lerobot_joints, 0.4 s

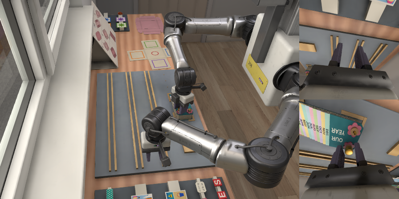R joints 90 11 -103 107 -93 78 -112, 409 42 78, 0 -1 -100, -48 88 0, 29. L joints 91 52 -97 95 90 -84 -45, 553 318 115, 0 0 -100, 100 5 0, 35. Torso joints 307. Base. Camera 638 891 894, -8 -74 -66, -100 8 3
{"right_j1.pos": 90.5, "right_j2.pos": 11.2, "right_j3.pos": -102.6, "right_j4.pos": 107.2, "right_j5.pos": -93.2, "right_j6.pos": 78.3, "right_j7.pos": -112.3, "right_grip.pos": 31, "left_j1.pos": 90.8, "left_j2.pos": 52.5, "left_j3.pos": -97.1, "left_j4.pos": 94.8, "left_j5.pos": 90.0, "left_j6.pos": -83.6, "left_j7.pos": -44.9, "left_grip.pos": 37, "t1.pos": 306.6, "forward.pos": 0.0, "left.pos": 0.0, "turn_left.pos": 0.0}

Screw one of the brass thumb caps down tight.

{"right_j1.pos": 91.4, "right_j2.pos": 11.0, "right_j3.pos": -103.8, "right_j4.pos": 107.4, "right_j5.pos": -92.9, "right_j6.pos": 76.9, "right_j7.pos": -161.1, "right_grip.pos": 31, "left_j1.pos": 90.8, "left_j2.pos": 52.4, "left_j3.pos": -97.2, "left_j4.pos": 94.7, "left_j5.pos": 89.9, "left_j6.pos": -83.5, "left_j7.pos": -44.9, "left_grip.pos": 37, "t1.pos": 307.6, "forward.pos": 0.0, "left.pos": -0.1, "turn_left.pos": 0.0}
